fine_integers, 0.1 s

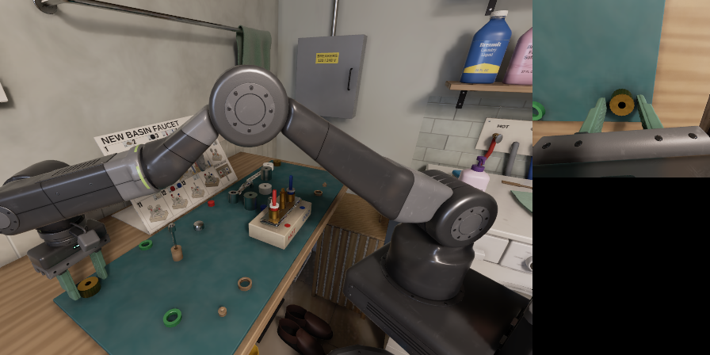R 420 627 32, 0 0 -100, -53 85 0, 46. Base. Camera -89 521 441, 76 -50 -42, -55 -83 0
42046,62722,3198,8637,-30204,45,4608,0,0,0

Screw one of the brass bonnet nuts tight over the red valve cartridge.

42072,62740,2588,8639,-30214,31,4608,3,-1,0
